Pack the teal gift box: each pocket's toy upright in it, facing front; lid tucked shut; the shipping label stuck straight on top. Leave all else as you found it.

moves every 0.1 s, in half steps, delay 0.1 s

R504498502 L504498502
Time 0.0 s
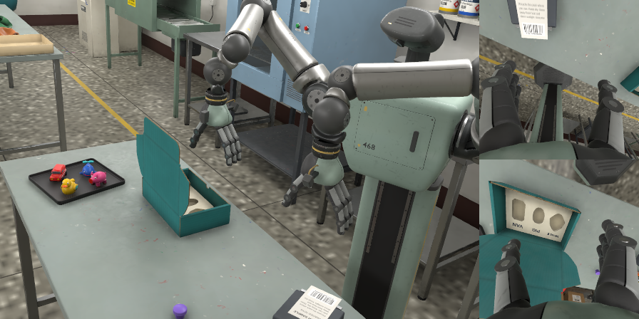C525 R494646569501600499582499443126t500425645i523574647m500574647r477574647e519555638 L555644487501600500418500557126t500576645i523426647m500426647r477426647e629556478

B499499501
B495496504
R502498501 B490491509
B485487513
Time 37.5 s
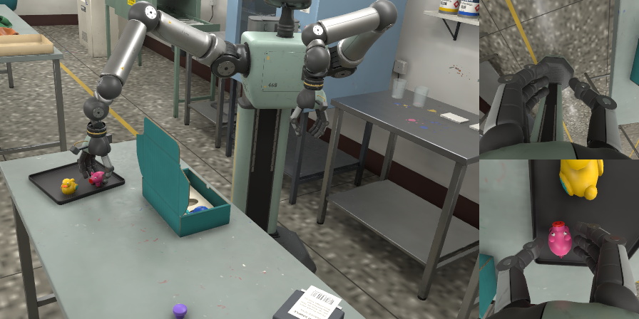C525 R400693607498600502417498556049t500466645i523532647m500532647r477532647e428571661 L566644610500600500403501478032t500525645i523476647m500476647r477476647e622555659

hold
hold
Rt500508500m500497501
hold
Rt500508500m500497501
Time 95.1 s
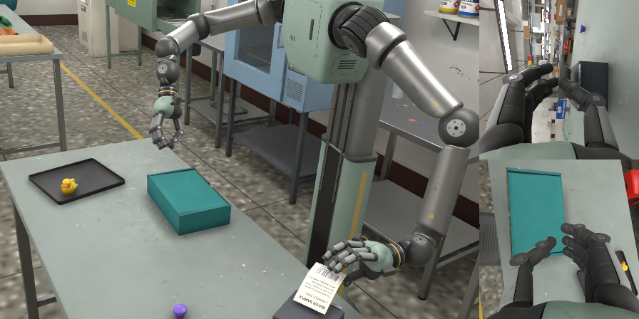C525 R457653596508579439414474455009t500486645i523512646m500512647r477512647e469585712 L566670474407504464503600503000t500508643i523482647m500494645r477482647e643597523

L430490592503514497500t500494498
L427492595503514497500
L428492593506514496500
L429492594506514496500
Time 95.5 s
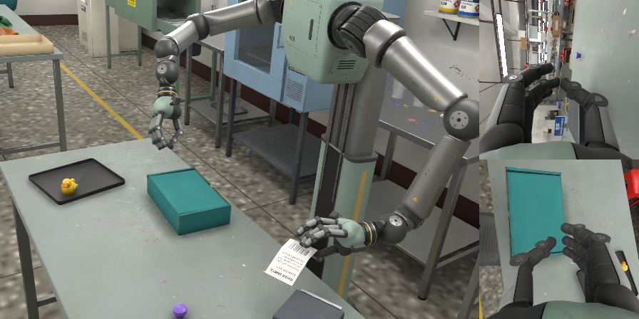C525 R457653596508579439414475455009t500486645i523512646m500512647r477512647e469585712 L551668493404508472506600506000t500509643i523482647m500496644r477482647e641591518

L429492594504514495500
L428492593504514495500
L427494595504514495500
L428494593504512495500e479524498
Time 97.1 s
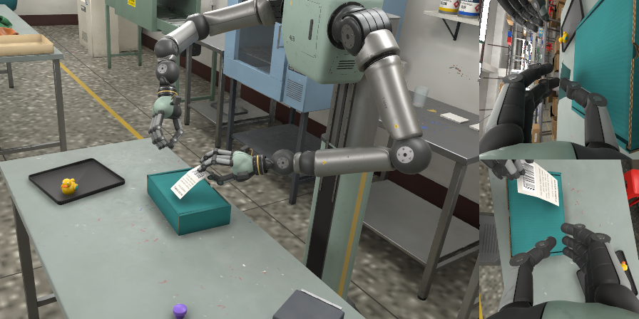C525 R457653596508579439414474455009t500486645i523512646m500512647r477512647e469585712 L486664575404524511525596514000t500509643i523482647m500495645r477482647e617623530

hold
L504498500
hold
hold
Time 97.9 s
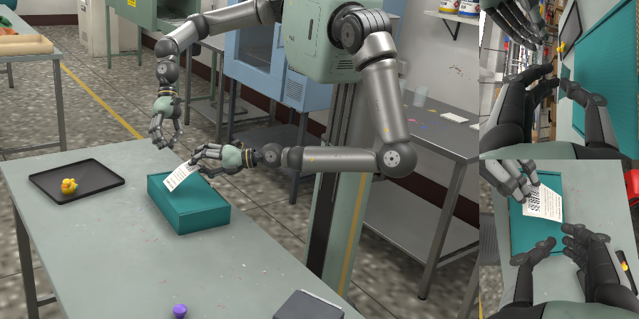C525 R457653596508579439414474455009t500486645i523512646m500512647r477512647e469585712 L481664582404526514528595514000t500509643i523482647m500495645r477482647e613626533

hold
hold
R503500499 L505514504504498495500
R507502494 L508528506507496490500
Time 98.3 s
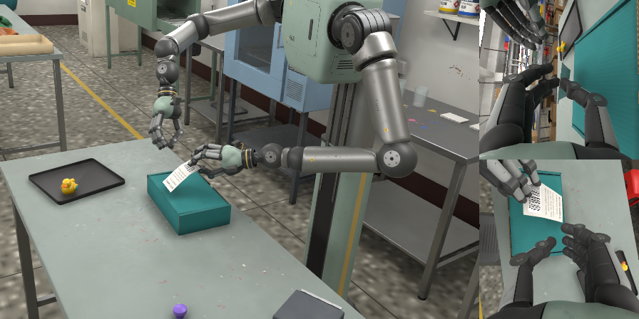C525 R457653596508579439414474455009t500486645i523512646m500512647r477512647e469585712 L481664582404526514528595515000t500509643i523482647m500495645r477482647e613626533

R517512477505498493500 L512530507507496490500
R526522459508498486500 L513524506504498491500
R533530444510500482500 L514524504503500493500
R535536439511500481500 L514520504505500493500
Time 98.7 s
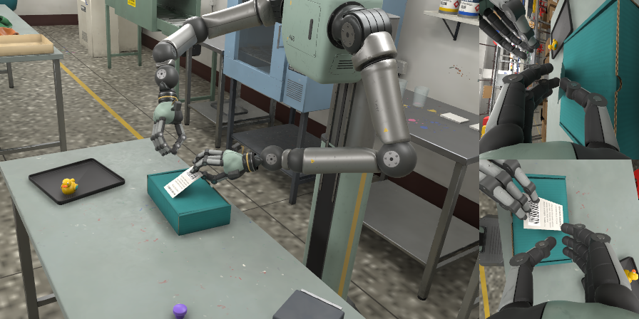C525 R461657589514581443413482454009t500486645i523512646m500512647r477512647e468587705 L483671583406533513535592519000t500509643i523482647m500495645r477482647e613627535

R537536440511500479500 L509512504
R537536444511500479500 L503502503501500498500
R528536455511500481500 L501498503
R520538467511500481500
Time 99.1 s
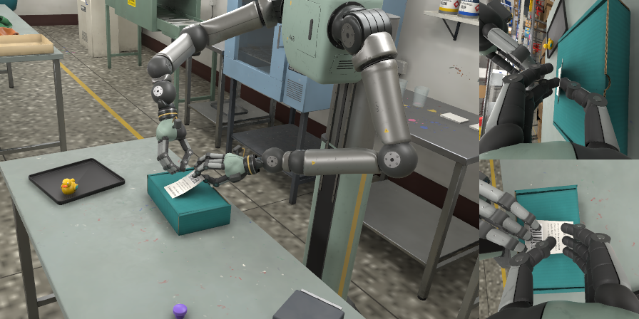C525 R468666576528582450412500453009t500486645i523512646m500512647r477512647e468591686 L484673583407535514537590521000t500509643i523482647m500495645r477482647e614627535

R513536486509500484500e509500443
R507532499506500487500
R503524503503500493500
R505522504
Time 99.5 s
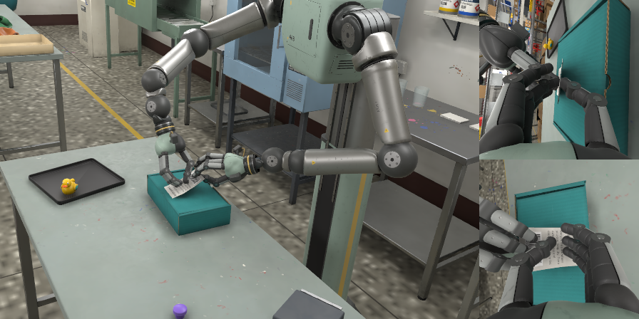C525 R471674573537581455413514453009t500486645i523512646m500512647r477512647e470592673 L484673583407535514537590521000t500509643i523482647m500495645r477482647e614627535

R502518505
R503516503
R505516504
R506514507r500503502
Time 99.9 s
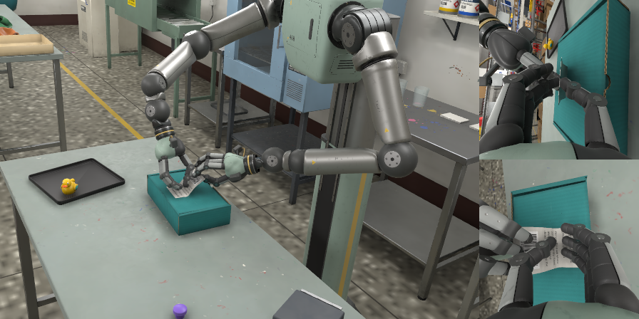C525 R470676573537581454413513453009t500486645i523512646m500512647r477509645e471593671 L485673583407535514537591521000t500509643i523482647m500495645r477482647e614627535

Rr500505503
hold
Rr500506504
Rr500507504
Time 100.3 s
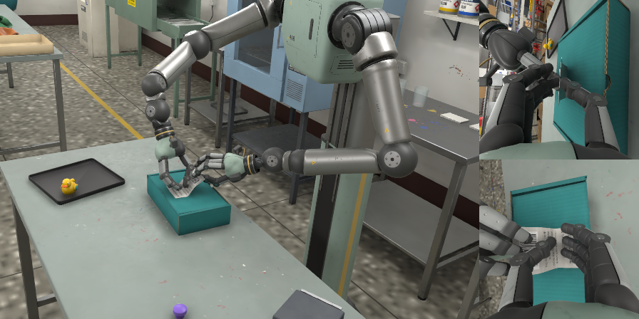C525 R470676573537581455413513453009t500486645i523512646m500512647r477509644e471593671 L484673583407535514537591521000t500509643i523482647m500495645r477482647e614627535

Rr500508504 L501498503
Rr500508505
Rr500509505
Rr500510505
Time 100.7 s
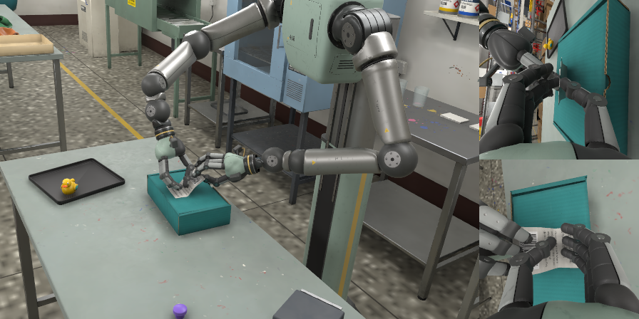C525 R470676573537581455413513453009t500486645i523512646m500512647r477509645e471593671 L485673583407535514537591521000t500509643i523482647m500495645r477482647e614627535

hold
Rr500511505
Rr500512505 Lt500506500m500494500
Rr500512506 Lt500509500m500495499
Rr500513506 Lt500510500m500495499
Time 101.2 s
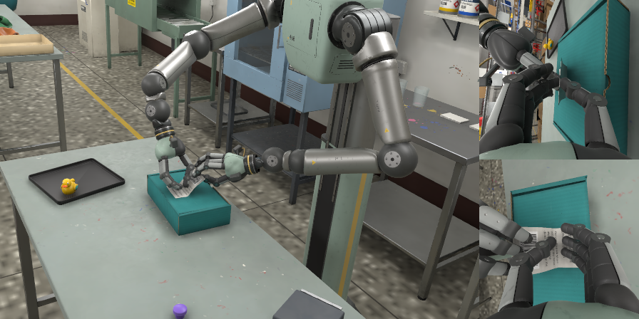C525 R470676573537581455413513453009t500486645i523512646m500512647r477509645e471593671 L485673583407535514537591521000t500509643i523482647m500495644r477482647e614627535

Rr500514506 Lt500510500m500493500
Lt500506500m500491502
Rr500514506 L499500502t500500501m500492502
Rr500515506 Lt500492501
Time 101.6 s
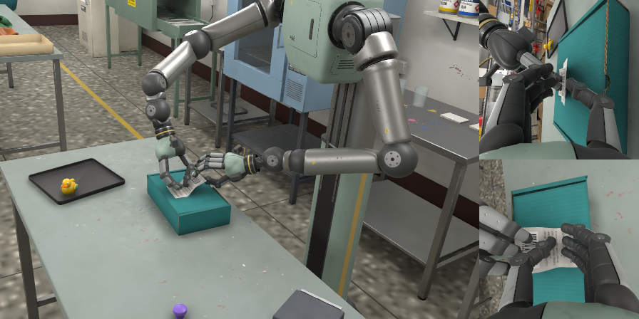C525 R470676573537581455413513453009t500486645i523512646m500512647r477510646e471593671 L485673584407535514537591521014t500519643i523482647m500487644r477482647e614627535

Rr500516506 Lt500491501
Lt500492500
Rr500517506 Lt500495500
Lt500496500
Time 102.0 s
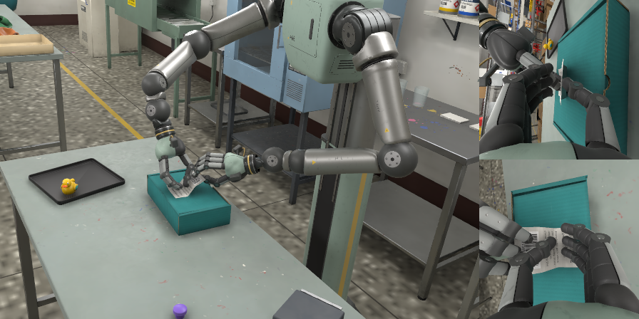C525 R471676573537581455413513453009t500486645i523512646m500512647r477510646e471593671 L485673584407535514537591521012t500512643i523482647m500482645r477482647e614627535

Rr500518506
hold
Rr500519506
hold
